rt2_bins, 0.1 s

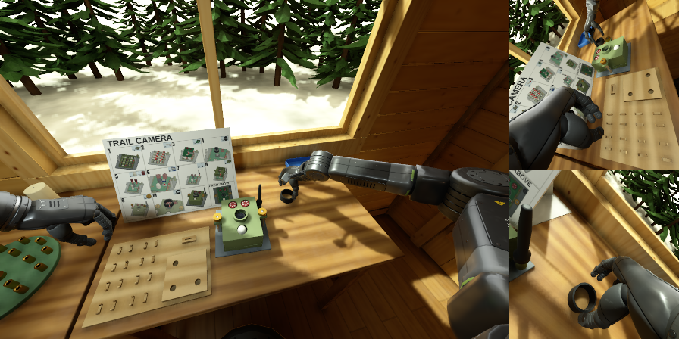R 539 -260 43, 0 -1 -100, 98 19 0, 69, tips 15 5 125, 23 88 126, 6 89 125, -10 40 66, -21 39 60. L 379 289 172, 0 1 -100, -51 86 0, 13, tips 15 -33 125, 24 -61 126, 7 -61 126, -10 -41 66, -22 -39 59. Base. Camera 97 -18 562, 74 -17 -65, -22 -98 1

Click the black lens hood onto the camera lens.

0 128 128 123 130 128 128 73 128 128 128 128 128 128 128 128 128 128 128 128 128 128 128 128 128 128 128 128 128 223 128 128 128 128 128 128 128 128 128 128 128 128 128 128 128 128 128 128
